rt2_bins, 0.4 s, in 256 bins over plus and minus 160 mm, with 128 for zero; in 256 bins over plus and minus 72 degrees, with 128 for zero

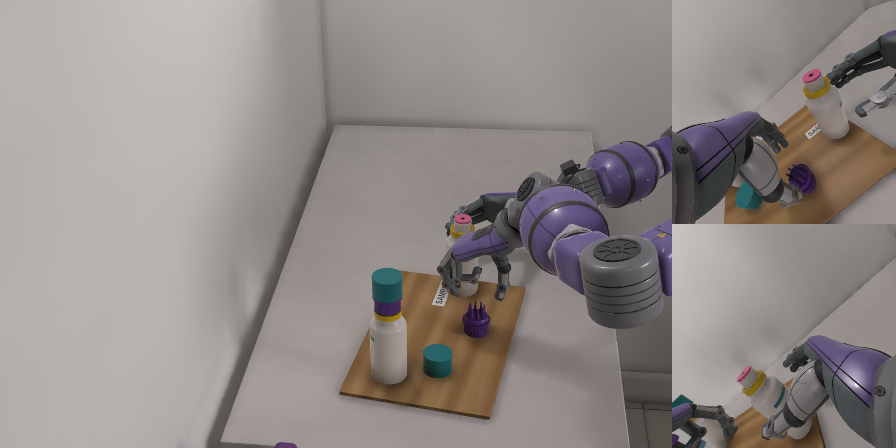R 540 -19 101, 35 91 -24, 93 -36 0, 85, tips 15 -3 124, 21 97 125, 4 97 125, -12 98 122. L 511 134 91, 0 -1 -100, -99 12 0, 60, tips 15 -9 124, 24 -85 126, 6 -84 125, -10 -40 66. Base. Camera 283 1551 1063, 27 -82 -51, -96 -29 -4

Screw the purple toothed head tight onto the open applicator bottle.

0 128 128 128 128 128 128 28 128 128 128 128 128 128 128 128 128 128 128 128 127 130 121 128 128 128 93 128 128 128 128 128 128 128 128 128 128 128 128 128 128 128
